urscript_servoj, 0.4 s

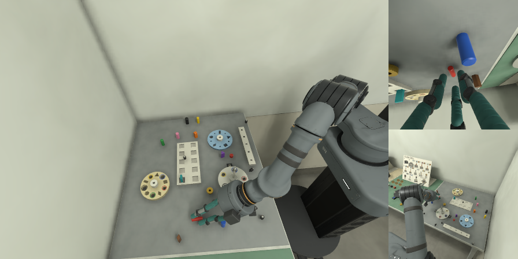R joints 79 -119 57 84 -96 30 79, 629 138 34, 71 3 -71, -39 85 -36, 27. Torso joints 748. Base. Camera 597 338 711, 3 -67 -74, -100 5 -9
servoj([1.3735, -2.0844, 0.9983, 1.4620, -1.6709, 0.5270, 1.3794])
rq_move(201)
set_torso([0.748])
set_base([0.000, 0.000, 0.0000])

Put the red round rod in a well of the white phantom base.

servoj([1.3943, -2.1018, 1.0403, 1.4331, -1.7012, 0.5245, 1.4129])
rq_move(221)
set_base([0.000, 0.000, -0.0001])
